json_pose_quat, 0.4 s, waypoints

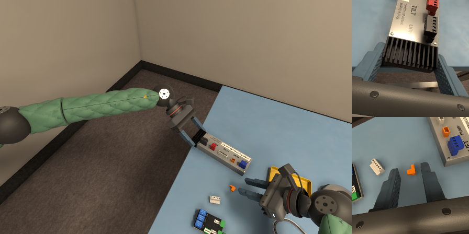R 630 -665 64, 35 69 -64, 90 -44 1, 31. L 806 -485 19, -31 -76 -57, -93 38 0, 70. Camera 343 -508 637, 65 16 -74, 26 -97 2
{"right": {"position": [0.630, -0.665, 0.064], "rotation": [0.219, -0.767, -0.481, -0.364], "gripper": 0.031}, "left": {"position": [0.806, -0.485, 0.019], "rotation": [0.383, 0.497, -0.735, 0.256], "gripper": 0.070}}

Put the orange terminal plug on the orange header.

{"right": {"position": [0.635, -0.645, 0.017], "rotation": [0.224, -0.775, -0.457, -0.375], "gripper": 0.032}, "left": {"position": [0.807, -0.486, 0.019], "rotation": [0.385, 0.497, -0.734, 0.257], "gripper": 0.060}}
